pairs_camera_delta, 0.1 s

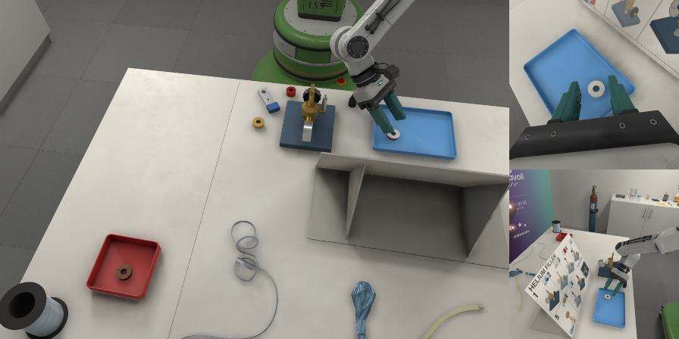R 342 -118 1004, 56 77 29, -67 63 -39, 45. Base. Camera 829, -3 -56 -83

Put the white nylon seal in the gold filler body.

position x=+9 y=+16 z=+10 rotation rx=-0.1 ry=+0.1 rz=+0.1 grip=+1 | base forward=+0 left=+0 turn_left=+0.0
